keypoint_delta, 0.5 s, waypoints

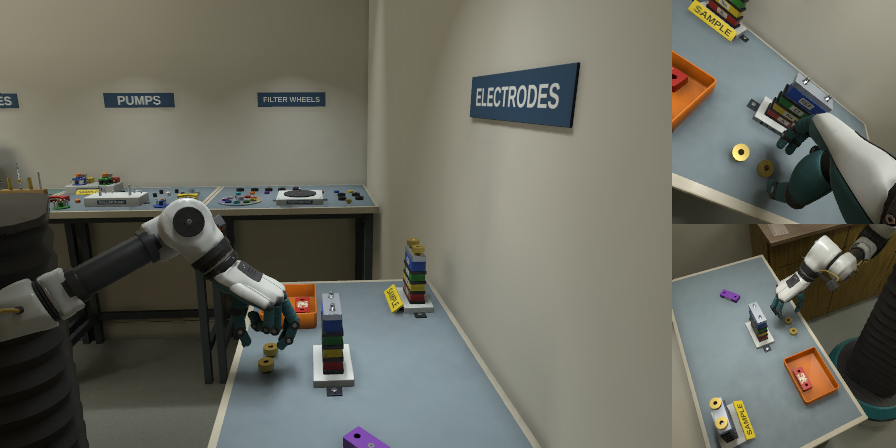R -118 371 681, 0 100 0, 100 0 -2, 42, tips 15 19 124, 24 75 125, 6 76 125, -10 40 66, -21 39 59. Base. Camera 432, 0 26 97, 100 0 0

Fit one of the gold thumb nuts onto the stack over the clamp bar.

R502542501t500500500i500500500m500500500l500500500 B500500500
